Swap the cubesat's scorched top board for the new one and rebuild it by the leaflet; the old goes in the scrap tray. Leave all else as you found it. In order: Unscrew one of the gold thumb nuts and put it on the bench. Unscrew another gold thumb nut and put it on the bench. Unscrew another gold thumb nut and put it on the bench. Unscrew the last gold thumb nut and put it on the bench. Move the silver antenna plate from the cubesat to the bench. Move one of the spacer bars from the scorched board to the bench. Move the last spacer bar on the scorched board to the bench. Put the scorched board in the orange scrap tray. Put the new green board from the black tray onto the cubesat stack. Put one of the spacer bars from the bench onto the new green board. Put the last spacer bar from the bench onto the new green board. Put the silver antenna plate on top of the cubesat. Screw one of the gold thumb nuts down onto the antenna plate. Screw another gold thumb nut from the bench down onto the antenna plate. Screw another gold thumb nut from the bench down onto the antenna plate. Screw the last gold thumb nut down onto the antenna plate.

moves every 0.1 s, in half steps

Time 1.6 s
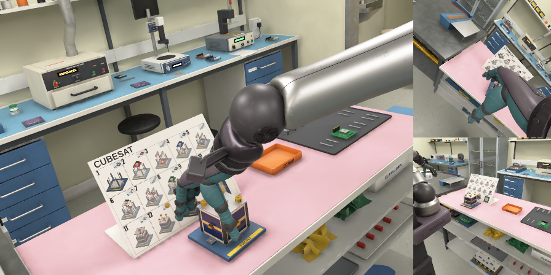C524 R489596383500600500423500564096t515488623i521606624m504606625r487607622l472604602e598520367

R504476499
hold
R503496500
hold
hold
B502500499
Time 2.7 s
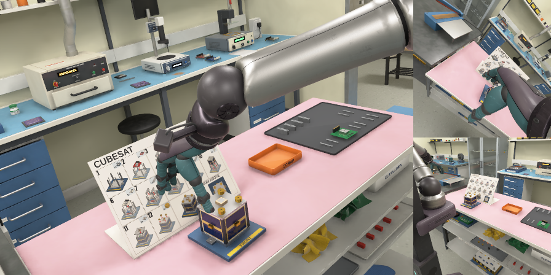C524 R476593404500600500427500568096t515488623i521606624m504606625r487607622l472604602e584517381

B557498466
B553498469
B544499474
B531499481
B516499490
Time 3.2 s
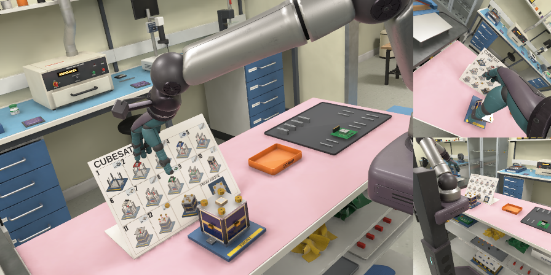C524 R459593441500600500435500576096t515488623i521606624m504606625r487607622l472604602e564516406

hold
hold
hold
hold
hold
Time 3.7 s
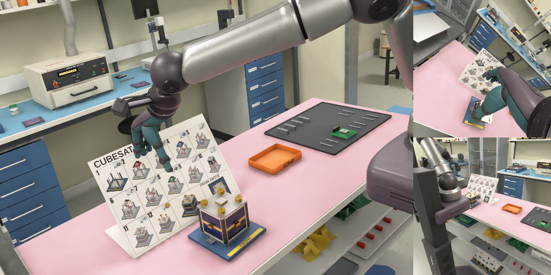C524 R459593441500600500435500576096t515488623i521606624m504606625r487607622l472604602e563517407

hold
hold
R504498499
hold
Ri501500500r500489501l500498501
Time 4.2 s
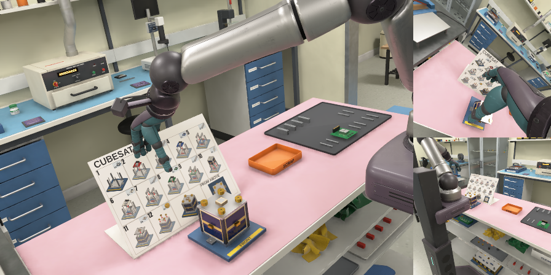C524 R459593442500600500435500576096t515488623i521606624m504606625r487607622l472604602e563516407

Ri502500500m501500500r500458494l502476507
Rm502500500r502436467l506446496
Ri502500500m502500500r503447447l507438468
Rr502475453l504461454
Rl501488464
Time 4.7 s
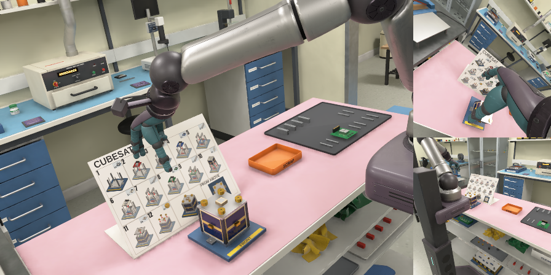C524 R459593442500600500435500576096t515488623i524605624m506606625r490540571l478538570e563516407

Rl501500483
Rt500501500i500499500m500499500r500500497l501500495
R509504506t500512501i500485501m500488500l501500496
R516512515l500500498
R526522525t500514501i500487500m500488500
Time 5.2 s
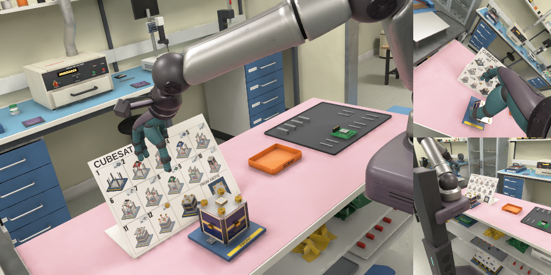C524 R459594442500600500435500576083t515497624i524593626m506597625r490540566l479539560e563516407

R535532534t500512500i500489500m500488500
R540538537t500513500i500488500m500488500
R543540540t500513500i500488500m500488500
R541540542t500512500i500488500m500488500
R541540542t500510500i500489500m500488500
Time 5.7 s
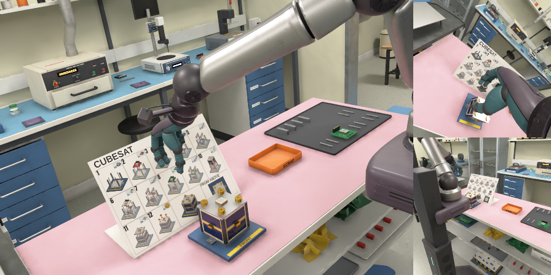C524 R468603451500600500435500576044t515517624i524574625m506578625r490540566l478539560e565514408

R541540542t500509500i500495500m500488500
R543540540t500504500i500496500m500495500
R543540540t500503500m500496500
R543540540t500499500i500499500m500499500
R541540542t500506499i499496499m500495499r500501499l501500499
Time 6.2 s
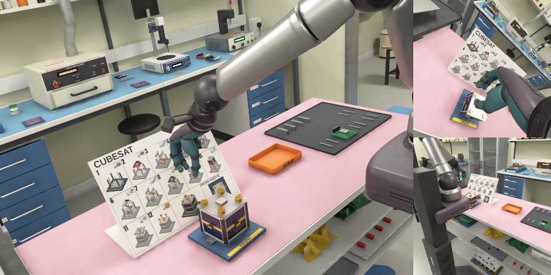C524 R476612460500600500435500576031t515523624i524569625m506569625r490540566l478539560e565513410

R541540542t500501500i500499500m500499500r500501500l501500500
R541540542t501509498i500495499m500496498r500501499l500500499
R544538542t500500501i500501500m500502500r500500501l500500501
R543538540t500499500
R543540540
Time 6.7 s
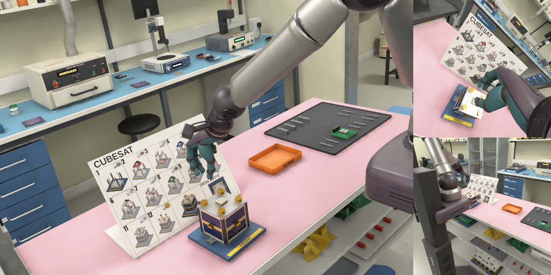C524 R485621469500600500435500576026t515526624i523567625m506568625r490540566l479539560e564513414

R543540540
R541540542
R539536538
R534532532
R525522524
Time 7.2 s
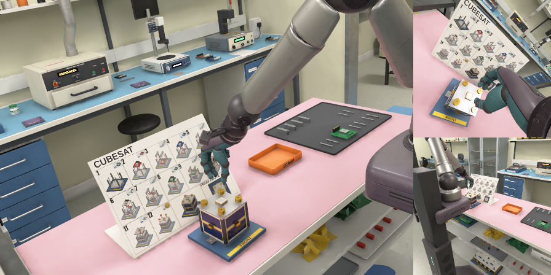C524 R492629477500600500435500576028t515525624i523568625m506568625r490540567l479539560e560514419

R515512514
hold
hold
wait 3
R504496499
hold
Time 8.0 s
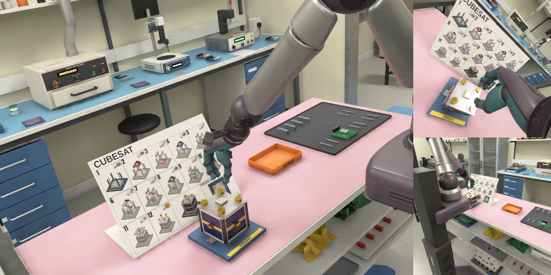C524 R493630478500600500435500576028t515525624i523568625m506568625r490540567l479539560e559514420

hold
R504498499
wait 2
R504498499500502500500
R502500496500516500500
R501506492500534500500
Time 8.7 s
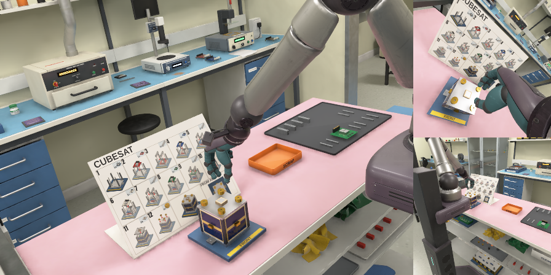C524 R494630478500600500439500579028t515525624i523568625m506568625r490540567l479539560e560514419

R499512486500566500500
R499516478500592500500
R497518472501610502500
R497520470503618500500
R498522471502622499500
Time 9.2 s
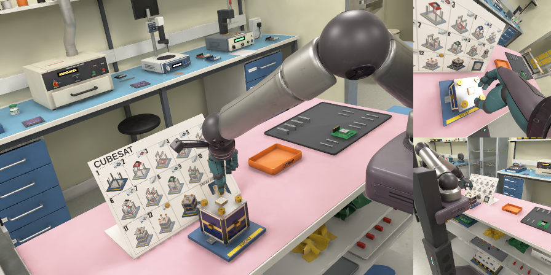C524 R492634473500600500505500600028t515525624i523568625m506568625r490540567l479539560e553534397

R500524473500622500500
R498524474500622500500
R499522476499616498500
R500518480499596498500
R502512486499570498500
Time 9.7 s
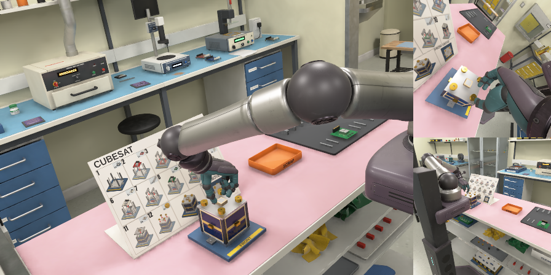C524 R491639468500600501577500564028t515525624i523568625m506568625r490540567l479539560e541552401

R504506492499540498500
hold
hold
hold
hold
R500506500500512500500
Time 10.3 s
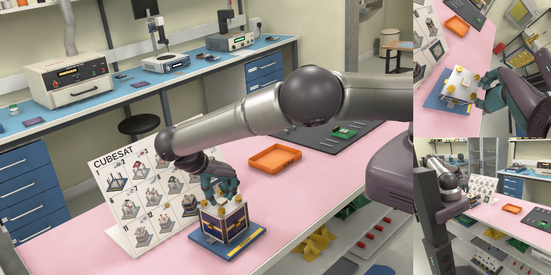C524 R492640467501600500584499554028t515525624i523568625m506568625r490540567l479539560e539555405

R500514500500524500500
R499524498500538500500
R499530498498542501500
R500530497498532501500
R502526499500518500500
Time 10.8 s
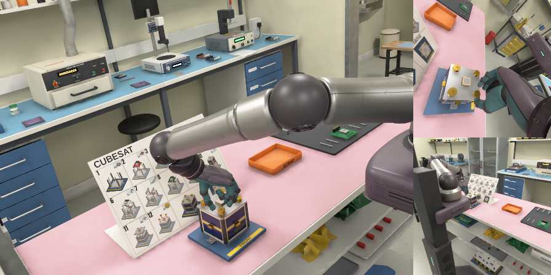C524 R491645467501600500594499533028t515525624i523568625m506568625r490540567l479539560e535560411

R503520498
R504516499
R503512500
hold
hold
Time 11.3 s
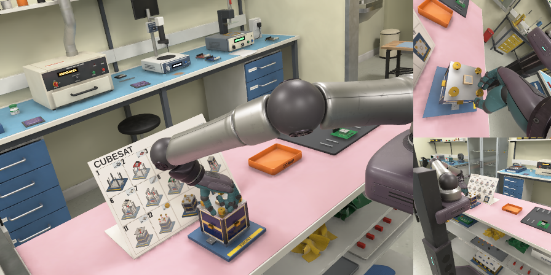C524 R491648466501600500595499531028t515525624i523568625m506568625r490540567l479539560e534562412

hold
hold
Re501494504
Re498476521
Re498460537
Re498454547
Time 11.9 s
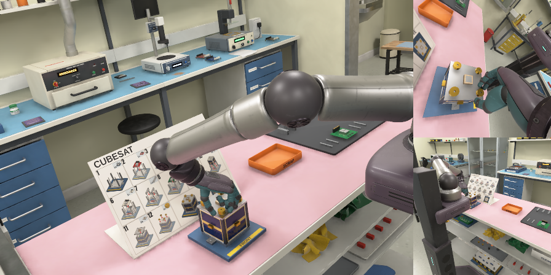C524 R491649466501600500595499531028t515525624i523568625m506568625r490540567l479539560e534559415

Re498456551
Re501458554
Re500462557
Re502466559
Re503470560
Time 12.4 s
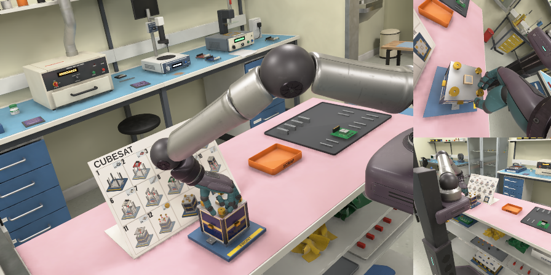C524 R491649467501600500595499531028t515525624i523568625m506568625r490540567l479539560e534549427

hold
hold
hold
hold
hold
Rt500504500i500497500m500496500
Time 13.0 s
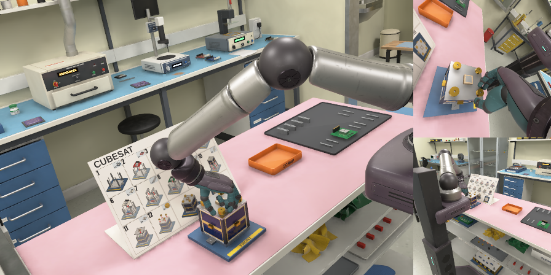C524 R491648466501600500595499531028t515525624i523568625m506568625r490540567l479539560e534547432

hold
R503498500498498501500t500504500i500497500m500496500
Rt500503500i500496500m500496500
R504498499500496500500t500503500m500496500
R504498499500494500500t500503500i500496500m500496500
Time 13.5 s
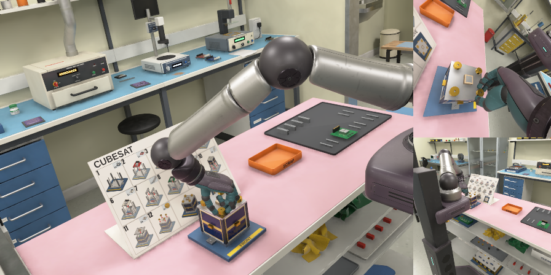C524 R491648467501600500595500532017t515530624i523562625m506562625r490540567l479539560e534547432

R503498498500484500500t500503500i500496500m500496500
R502498499500472500500t500499500i500496500m501500500e509486488
R503498498501448502500t500504499i500499500m500498499r500500499l500500499
R502498499501424502500t501513496i499496498m500494497r500500497l500500497
R504498499501398502500t502521492i498491496m499490495l501500497
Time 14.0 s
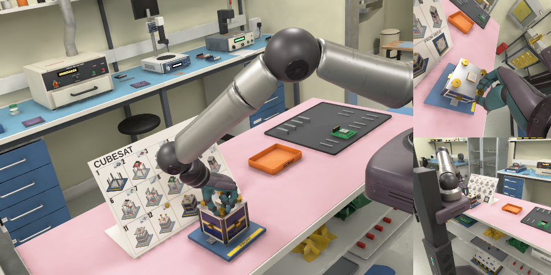C524 R491649466500600500578500562013t516533624i523561625m506561625r490540565l478539558e536542428

R504498499500378500500t501522492i498489496m500489495r500500497
R506496501500366500500m500489495r500500497l501501497
R504496502502360499500
R503496500503358500500r500500497e551440472
R503496500501360502500i499491497m499490496r500500497l500500498
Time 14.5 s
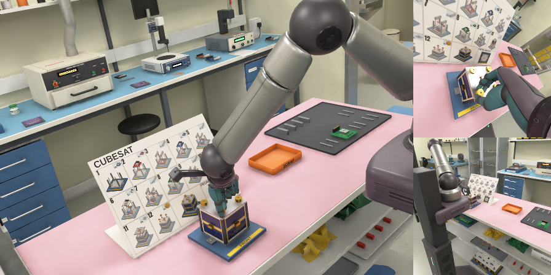C524 R491649466500600500489500599012t516533624i523559625m506560624r490540561l479540555e546529418

R503496500501364502500
R506498501500368500500t501522492r500501497l500500498
R507498500499370498500e502532436
R506498501499368498500r500501498l500501498e481544462
R504496502498366501500
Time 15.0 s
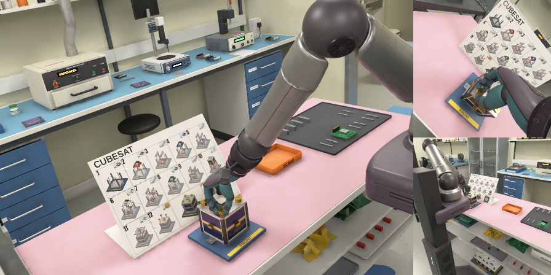C524 R491649466502600500411501545010t516534624i524560625m505560625r490541557l478541552e550529410

R502496503500362503500
R502496503498360504500t500520492i498489496r500501499l500501499e448538574
R502496503498360504500
R502498503498360501500
R501498502498360501500r499502499e456552581
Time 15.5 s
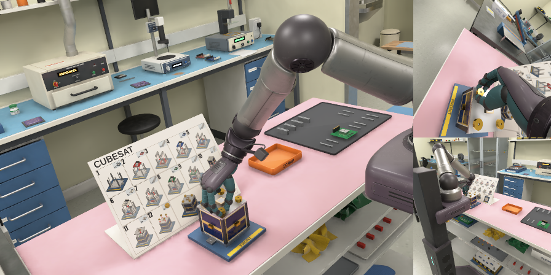C524 R491648466500600501416501446010t515534624i524559625m505560625r490542556l478542551e540537423

R501496502497360500500
R501498502497360500500
R501498502497360500500
R501498502499360498500e471570532
R501498502500360500500
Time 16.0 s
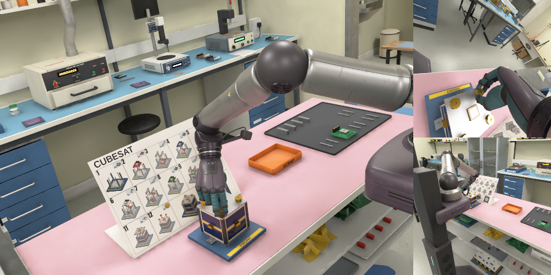C524 R491648467500600500505500400010t515534624i524559625m505560625r490543556l478542551e533549435

R503498500500360500500
R502496499500360500500
R502498499499360498500
R502498499499360498500
R502498499500360500500e502534426
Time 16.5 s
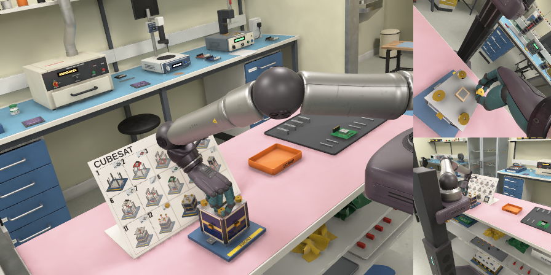C524 R491648467500600499589500455010t515534624i524559625m505560625r490543556l478542551e530560431

R503498498502360499500
R503498498503358500500
R503498498502358499500e540508367
R504498499500360500500e554528349
R504496499502392499500
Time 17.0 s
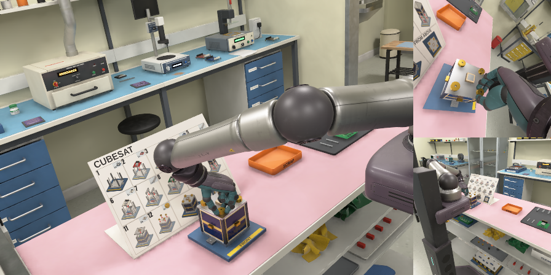C524 R491648466500600499584500554010t515534624i524559625m505560625r490543556l478542551e536563406

R504496499502438499500e534526425
hold
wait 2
Rt501516494i497492497m500492497
Rt501509497i498496498m500496498
R504498502501502502500t500502500i500499500m500499500
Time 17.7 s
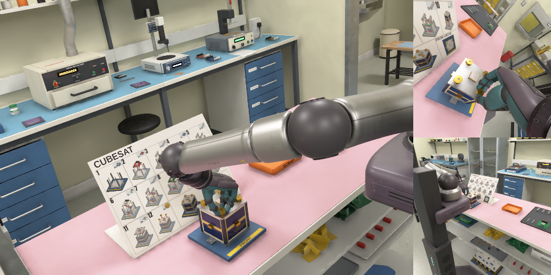C524 R491648466501600500573499568011t515533624i524560625m506560625r490543556l478542551e540566397

R504498499501506502500t500499500i501501500m500501500
R503498500500510500500t500497500i501503500m500503500
R503498500498518501500t500495500i500507500m500507500r500499501l500500501
R503498500498532501500t500494500i499508500m500508500r500498504l500498504
R503498500500554500500t500496500i499505500m501505500r500499503l500499503
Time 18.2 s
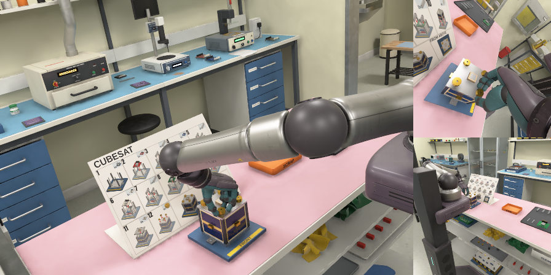C524 R491648466500600500580500560023t515528624i524566625m506566625r490542557l478541552e539567399

R503500500500590500500r500498506l501498505
R501500502500620500500r500499504l501500503
R502498503498640501500r500500504l500500503
R504498502498646501500r500501503l500500502
R504496502498648501500r500500502e478468611
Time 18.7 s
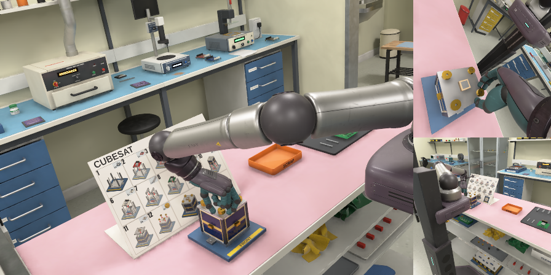C524 R491649467500600501598500480027t515526624i524568625m507568625r490541563l478540557e530569419

R504496499497648500500r500500502l501500501
R503494500497648500500l501500501
R504496499497648500500r500499501
R504496499498648501500
R503498498500648503500r500499501l500499501
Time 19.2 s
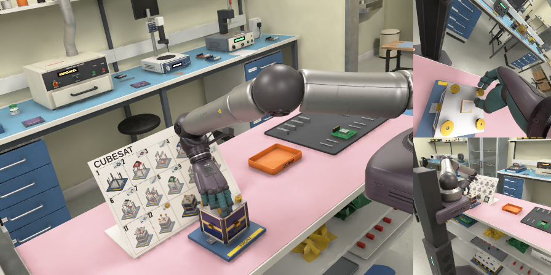C524 R491648467501600500528500404027t515526624i524568625m507568625r490540566l479540559e530558432

R504498499500648503500
R504498499498648501500
R506498501498648501500e532438446
R504498499500646500500
R504498499503646500500e544450412
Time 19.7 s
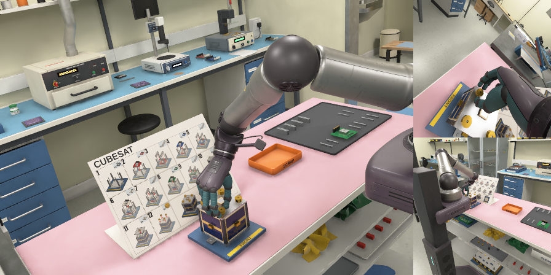C524 R491648467500600499427500431027t515526624i524568625m507568625r490540566l478539560e536544424

R506498498503648500500
R507498500503648500500e558462397
R507498500501640502500
R507498500503618500500e550470433
R506498498503596500500
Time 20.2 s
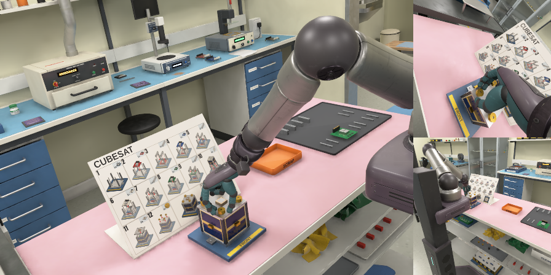C524 R491648466500600499404500528027t515526624i524568625m507568625r490540566l478539560e547536406

R504496499503580500500
R502498499503578500500
R500498500503588500500
R499496498502600499500e500458573
R499494498500616500500
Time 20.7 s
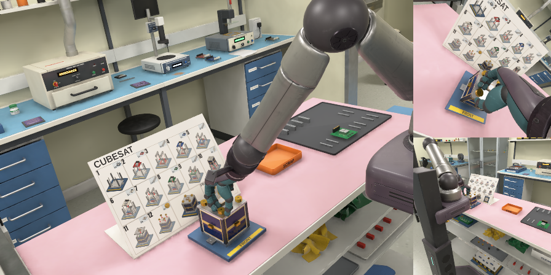C524 R491648467499600500441499581027t515526624i524568625m507568625r490540566l478539560e551526413

R502496496499630498500
R505500496499640498500e458540534
R508502497498644497500
R504502499499646498500
R503500498499646498500
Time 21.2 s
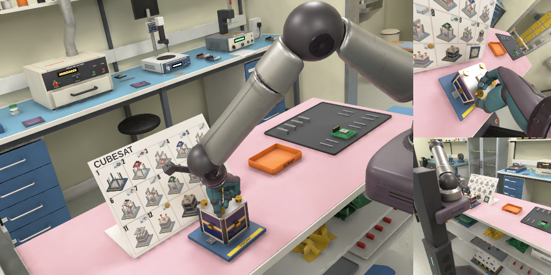C524 R491648467499600501538500593027t515526624i524567625m507568625r490540566l478539560e543533420

R502500499499646498500
R503500500497646500500
R501498502497616500500
R501498502499568498500
hold
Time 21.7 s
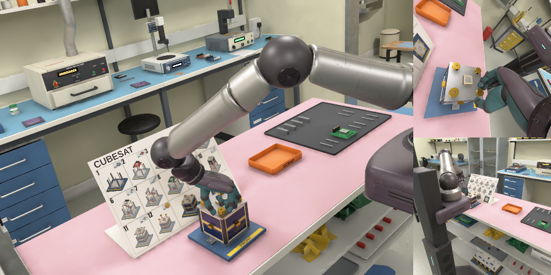C524 R491648466500600501597500525027t515526624i524568625m507568625r490540566l478539560e534547432

R503498500499506498500
hold
hold
Rt500504500i500497500m500496500
hold
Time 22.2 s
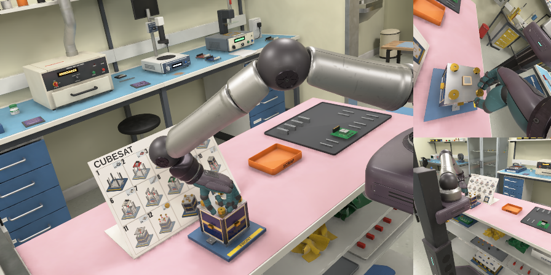C524 R491648467501600500597499522026t515526624i524567625m507567625r490540566l478539560e533548433

R503500500501498502500m500496500
Rt500503500i500497500m500496500
R503498500500496500500t500503500i500497500m500496500
R503498500500492500500i500497500m500495500
R504498499498484501500t500498500i500497500m499500500
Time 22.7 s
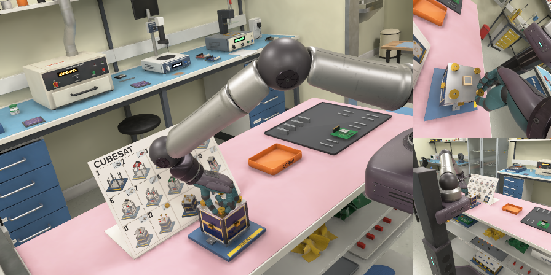C524 R491648467501600500597499524016t515531624i524562625m507562626r490540566l478539560e533547433

R503498498498472501500i500497501m500501500
R503498498500448500500i500497500
R502498499500424500500i500495500
R503498498501396502500t500505499i499497499m500497499
R503498498501376502500t501514496i499494497m499493497r500500497l501501498e544434445
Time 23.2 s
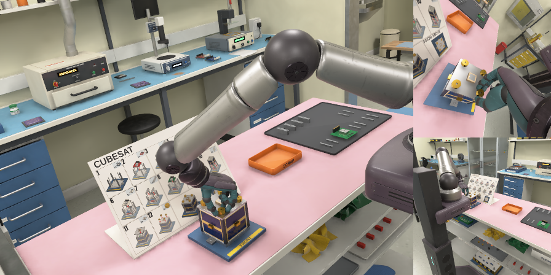C524 R491648467500600500579500562016t515529624i524559626m506562625r490540566l478539560e537542426

R503496498501362502500t502522493i498491496m499489495
R504496499500358500500t502522492i498489496m499489495r500500497l501501497
R504496499502356499500t501521493r500500497l501500497
R506496498503356500500r500500497
R506496498501360502500t500521492m500491496r500500497l500500498
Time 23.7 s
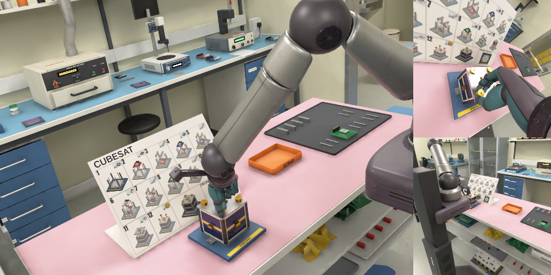C524 R491648467500600500487500599011t517532624i523557625m505559624r490540562l479540556e548527417

R507496500500364500500r500500497l500500498
R509498498500370500500
R508496501500372500500t499521492r500501497l500501498e491548442
R508496501500372500500
R505496504500366500500e458548524
